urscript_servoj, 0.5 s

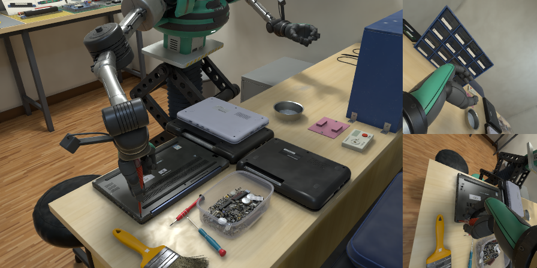R joints 32 73 -12 48 -102 112 4, 322 -668 87, 23 -6 -97, -73 65 -21, 10, tips 16 33 124, 24 59 125, 6 57 125, -10 44 56, -22 42 50. L joints -66 59 31 138 41 22 95, 363 212 207, 37 -93 -2, -93 -36 -3, 42, tips 15 -18 124, 23 -75 126, 6 -75 125, -10 -40 66, -21 -39 60. Torso joints 228. Base. Camera 765 -1092 584, -47 72 -51, 84 54 -2
servoj([0.5528, 1.2659, -0.2123, 0.8407, -1.7830, 1.9588, 0.0759]) # right
rq_move(229) # right
set_thumb([0.016, 0.033, 0.124]) # right
set_index([0.024, 0.059, 0.125]) # right
set_middle([0.006, 0.057, 0.125]) # right
set_ring([-0.010, 0.044, 0.056]) # right
set_little([-0.022, 0.042, 0.050]) # right
servoj([-1.1551, 1.0219, 0.5466, 2.4008, 0.7161, 0.3865, 1.6550]) # left
rq_move(144) # left
set_thumb([0.015, -0.018, 0.124]) # left
set_index([0.023, -0.075, 0.126]) # left
set_middle([0.006, -0.075, 0.125]) # left
set_ring([-0.010, -0.040, 0.066]) # left
set_little([-0.021, -0.039, 0.060]) # left
set_torso([0.228])
set_base([0.000, 0.000, 0.0000])

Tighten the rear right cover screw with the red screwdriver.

servoj([0.5077, 1.2611, -0.1367, 0.8002, -1.6908, 1.9125, 0.3660]) # right
rq_move(253) # right
set_thumb([0.016, 0.050, 0.118]) # right
set_index([0.022, 0.051, 0.122]) # right
set_middle([0.006, 0.051, 0.122]) # right
set_little([-0.021, 0.042, 0.050]) # right
servoj([-1.1513, 1.0220, 0.5441, 2.4018, 0.7177, 0.3830, 1.6529]) # left
rq_move(143) # left
set_thumb([0.015, -0.018, 0.125]) # left
set_ring([-0.010, -0.041, 0.066]) # left
set_base([0.000, 0.000, 0.0002])
